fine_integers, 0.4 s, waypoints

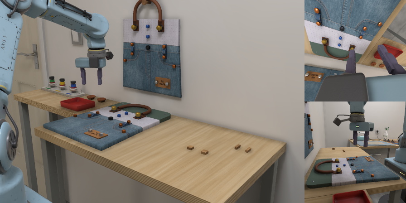R 563 209 155, 0 0 -100, -52 85 0, 50. Camera -172 -667 393, 74 62 -27, 64 -77 -1
56298,20935,15549,-8496,30233,-6,4953

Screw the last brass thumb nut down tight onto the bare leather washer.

done
